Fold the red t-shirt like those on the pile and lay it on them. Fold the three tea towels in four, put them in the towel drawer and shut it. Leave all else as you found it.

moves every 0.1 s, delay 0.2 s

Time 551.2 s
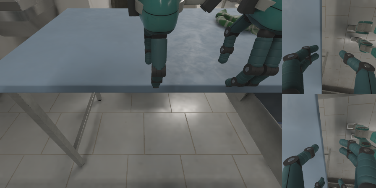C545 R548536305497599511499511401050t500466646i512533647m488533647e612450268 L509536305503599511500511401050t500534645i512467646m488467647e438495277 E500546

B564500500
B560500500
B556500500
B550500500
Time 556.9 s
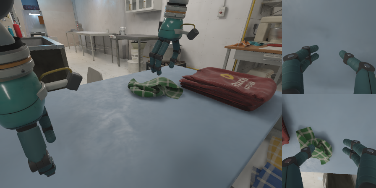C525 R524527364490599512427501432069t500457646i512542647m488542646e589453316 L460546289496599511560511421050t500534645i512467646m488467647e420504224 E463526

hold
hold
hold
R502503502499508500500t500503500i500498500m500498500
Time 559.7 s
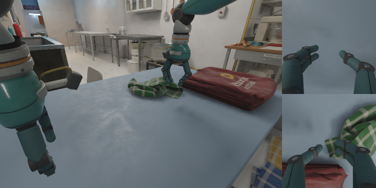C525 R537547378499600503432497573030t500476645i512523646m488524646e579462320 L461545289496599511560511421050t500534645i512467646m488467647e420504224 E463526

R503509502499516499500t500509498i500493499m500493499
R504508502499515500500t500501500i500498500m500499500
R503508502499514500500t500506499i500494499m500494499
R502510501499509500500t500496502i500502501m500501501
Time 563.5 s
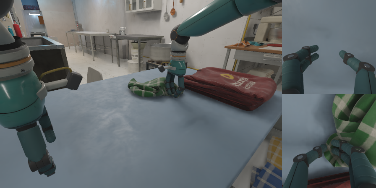C525 R539562384499600500461499592009t500487645i512513646m488513646e569476322 L461546289496599511560511421050t500534645i512467646m488467647e420504224 E463526

Rt500504500i500496500m500496500
Rt500505500i500495500m500495500
Rt500506500i500495500m500494500
Rt500501500i500495500
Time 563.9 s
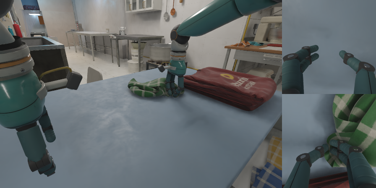C525 R539562384499600500461499592001t500491646i512510647m488509647e569476322 L461546289496599511560511421050t500534645i512467646m488467647e420504224 E463526

Rt500500499i500499499m500493499
Rt500512494i500491496m500491495
Rt500522489i500485493m500485492
Rt500529484i500479490m500480489
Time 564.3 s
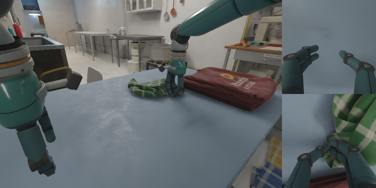C525 R539561384499600500461499592000t500491647i512508647m488506648e569476322 L461546289496599511560511421050t500534645i512467646m488467647e420504224 E463526

hold
hold
Rt500525485
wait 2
R500501500
R500497500
R500494500
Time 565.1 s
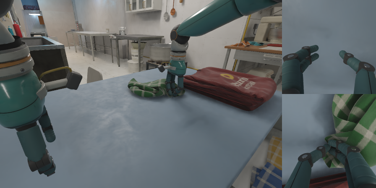C525 R539562384500600500461500592000t500495645i512506646m488505647e569476322 L461546289496599511560511421050t500534645i512467646m488467647e420504224 E463526

R500492500e500491500
R500490499
R500489498
R500490497
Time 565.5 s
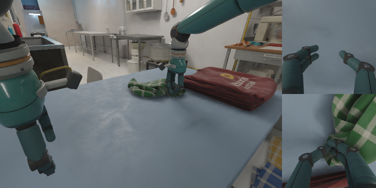C525 R539559384500600500461500592000t500496645i512504646m488505647e570473322 L460545289496599511560511421050t500534645i512467646m488467647e420504224 E463526

R500489498
R500488498
R500489498
R500493499
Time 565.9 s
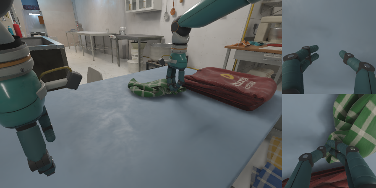C525 R539554383500600500461500592000t500496645i512504646m488505647e572470321 L460545289496599511560511421050t500534645i512467646m488467647e420504224 E463526

hold
hold
hold
hold
hold
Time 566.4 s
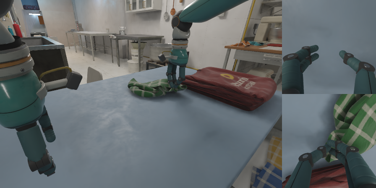C525 R539551382500600500461500592000t500496645i512504646m488505647e573468321 L461546289496599511560511421050t500534645i512467646m488467647e420504224 E463526

R500502500
hold
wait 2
R499495498 L497497498502500498500
R497490497501499501500 L494493497504500496500
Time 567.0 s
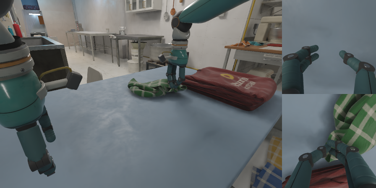C525 R539552382500600500461500592000t500496645i512504646m488505647e573468321 L461546289496599511560511421050t500534645i512467646m488467647e420504224 E463526

R496487496502499502500 L494493496505500496500
R496487496502500503500 L494496496504499496500m500501499
R495487497501500503500 L494497496504499495500i500501500
R495487497501499503500 L494497496504500495500
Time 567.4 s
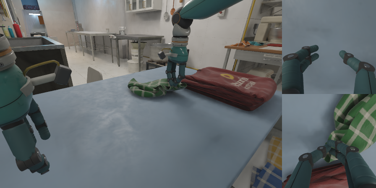C525 R538548381498600501460498592000t500496645i512504646m488505647e576465321 L459543288500599516561512421050t500534645i512467646m488467647e417505220 E463526

R495486496502499503500 L494497496504500495500
R495484495502499503500 L494497496504500495500
R494485495501499503500 L494497496504500495500t500496500i500503500m500503500
R494485496501499503500 L494497497504500495500t500499500i500500501m500499500
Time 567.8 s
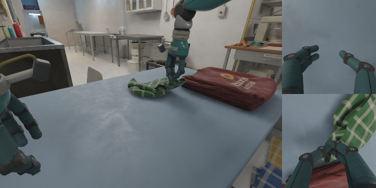C525 R535542380493600504459494591000t500497645i512502645m488505647e580461320 L456542286507597522562513423049t500534645i512467646m488468646e413507214 E463526

R494484496502499503500 L494496497504500495500i500500501m500500501
R493483495502499503500e507487496 L494496497504499495500i500499500
R493483494502500503500 L494496497504499495500i500501499
R493483494502499503500 L494496496504500495500
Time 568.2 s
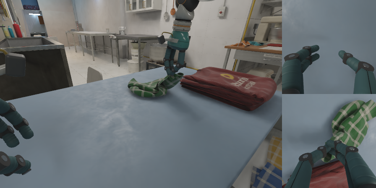C525 R532534377488599507458489590000t500497645i512502645m488505647e585455318 L453540285515595529563513424048t500533645i512468647m488468647e409510206 E463526

R493483495502499503500 L494496497504500495500
R492482495502499504500 L494496497504500495500t500499500m500502499
R491482494502499504500 L495496497504500495500m500501499
R491482493502499504500 L494496497504499496500
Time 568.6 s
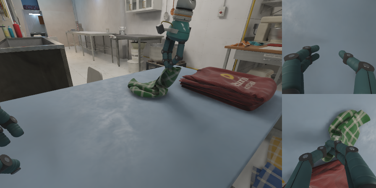C525 R529528375484598509458485590000t500497645i512502645m488505647e587452317 L451538284521592534564513425047t500533645i512469646m488468647e407511202 E463526

R491481494502499504500 L494496497505499495500
R491481494502499503500 L494496497504500495500
R490481493502499503500 L494495497504500495500i500501500
R490481493502499504500 L495495498504500495500
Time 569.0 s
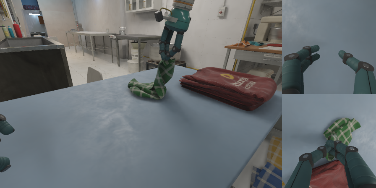C525 R525519373478597512458479588000t500497645i512502645m488504647e591449315 L449536283528587540566513426046t500532645i512469646m488470646e405513195 E463526

R489480493502499504500 L495495498504500495500
R490480494502499504500 L494495498504499495500i500500501
R489480493502499504500 L494495497504499495500t500496499i500502500m500502500
R489480493502499504500e503491496 L494495498504500496500t500499500i500500501m500499500
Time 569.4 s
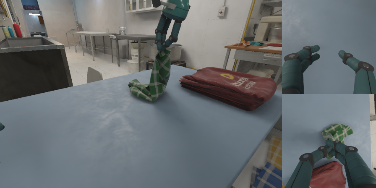C525 R521511370473595515458474587000t500499644i512500644m488505647e593447313 L447534282534582545567513427045t500532645i512470646m488469646e404515190 E463526

R488481492502499504500 L495495498504500496500i500501500m500500501
R488480492502499504500 L495495498505500495500t500500501
R488480492503499504500 L494494498505500495500m500501500
R487479492503499504500 L494494498504500495500
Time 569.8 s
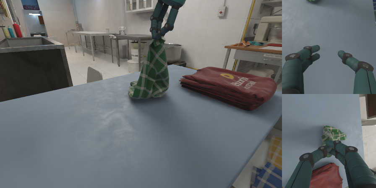C525 R515502366467593518458469585000t500499644i512500644m488505647e594443312 L444531281539577550568512428044t500531645i512470647m488469646e404516185 E463526

R487480492502499504500 L495495498504499495500
R487480492502499504500 L495495499504499495500m500501500
R486479492502498505500 L494494498504500495500
R486480492502498505500 L494494498504500495500
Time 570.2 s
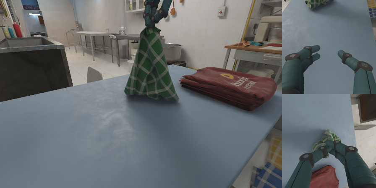C525 R510493363461590521459463584000t500499644i512500644m488505647e595441311 L442528280545570556570512429043t500530646i512470647m488470646e404518180 E463526

R486481492503499504500 L495495499504500495500
R486480491503499504500 L495494499504500495500i500501500
R485479491502499504500 L495494499504499495500
R485480491502499504500 L495494499504499495500
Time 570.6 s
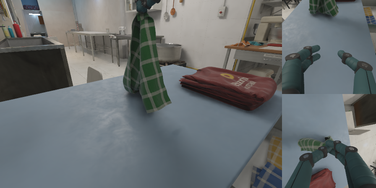C525 R504484359455586523460457581000t500499644i512500644m488505647e595439310 L440526279550563560570511430042t500530646i512470647m488471646e405520176 E463526

R485481492503499504500e496492498 L495494499504500495500
R485481492503499504500 L495493499504500495500t500499500i500501500m500501500
R485480491502499505500 L495493499505500496500
R484482491502499504500 L495495499504500495500
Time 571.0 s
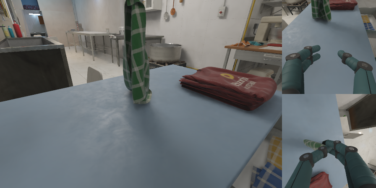C525 R497475356450582526462452579000t500499644i512500644m488505647e593437310 L437523279554555564572510431042t500530646i512471647m488471646e406522173 E463526

R484480491502499504500 L494493500504499495500
R484480491502499504500 L494493499504499495500m500501500
R484482491502499504500 L495493499504500495500
R484482491503499504500 L496493500504500496500
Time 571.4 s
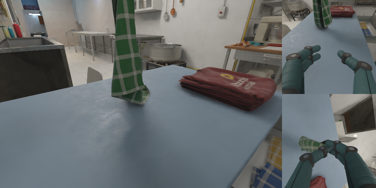C525 R490466352444578528464447577000t500499644i512500644m488505647e591435309 L435520279557547567573509432040t500529646i512472647m488472646e407524171 E463526

R484481491503499504500 L495493500504500495500
R484482491502499504500 L495493499504500495500t500499500i500501500
R484483492502499504500t500519488 L495492500505499495500
R484482492502499504500e491492499 L495492500505499495500
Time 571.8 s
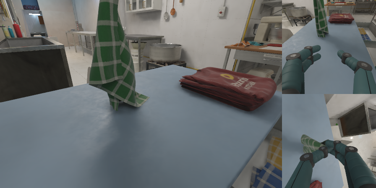C525 R483458348439573530466442574000t500501643i512500644m488505647e588433310 L433517278560538570573508433040t500529646i512472647m488472646e409525170 E463526

R484482491502499504500e490491499 L495493500504500495500
R484483491502499504500e492493499 L495492500504500495500i500501500m500501500
R484484492502499504500 L495492500504500495500
R484482491503499504500 L495491500504500496500
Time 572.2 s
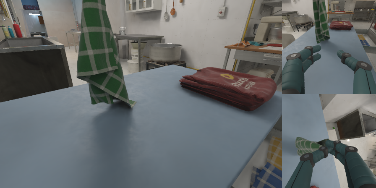C525 R475450344434569531468438572000t500501643i512500644m488505647e584429310 L431513278562529573574507434039t500529646i512473647m488472646e411527170 E463526

R484485492502499503500 L496493500504500496500
R484485492502499503500 L496492501504499495500t500499500
R485484492502499504500 L495492501504499495500
R485485492502499504500 L495492500504500495500
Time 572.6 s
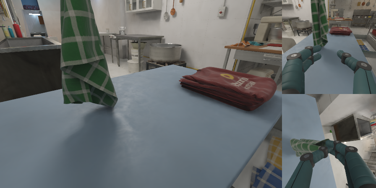C525 R468442340431564532471434569000t500501643i512500644m488505647e579427310 L429509278564520574575506434038t500529646i512473647m488473646e412529170 E463526

R485486492502499503500 L495491500504500495500
R485487492502499503500 L496491501504500495500t500498499i500501500
R486486493502499503500 L496492501504500495500t500499500m500501500
R486487493502499503500 L495491501505500495500
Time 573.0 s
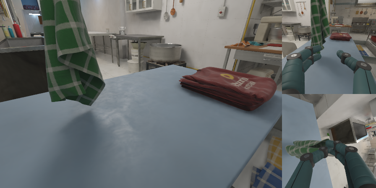C525 R460435336427559533473430566000t500501643i512500644m488505647e573424309 L426504279565509576576504435037t500528646i512473647m488473646e414531171 E463526

R487487493502499503500 L495491501505499495500
R487488493501500503500 L496491502504499495500t500499500
R487489494501500503500e490492496 L496491502504500496500m500501500
R487489493502499502500 L496490501504500496500
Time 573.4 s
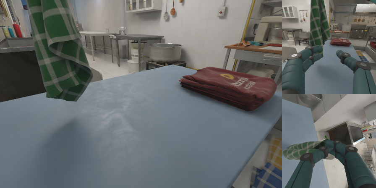C525 R454429333424555534476427564000t500501643i512500644m488505647e568422309 L424500279564499576576503436035t500527646i512474647m488474646e416533173 E463526

R488490493502499502500 L496491501504500495500
R490491495501500502500 L496492501504499495500
R494494497500500502500 L497495501
L499498500501500499500
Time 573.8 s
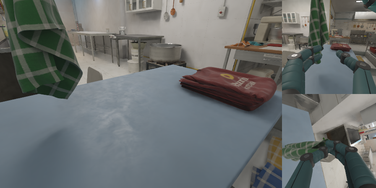C525 R449425331422552534478425562000t500501643i512500644m488505647e565420308 L423496280564491576576501436034t500526646i512474647m488475646e417533175 E463526

hold
hold
hold
hold
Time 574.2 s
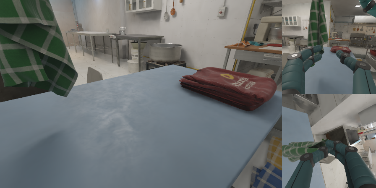C525 R448423330421551535479425562000t500501643i512500644m488505647e564420307 L422495280564488576577501436034t500526646i512474647m488475646e418534176 E463526

R499500501 L500500501
R498500502
R498500503 L500500501
L500500501
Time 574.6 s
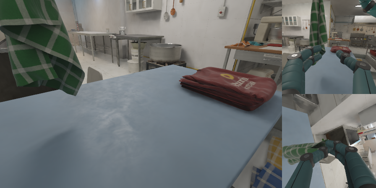C525 R448423330421551535479425562000t500501643i512500644m488505647e564420307 L422495280564488576577501436034t500526646i512474647m488475646e418534176 E463526

hold
hold
hold
hold
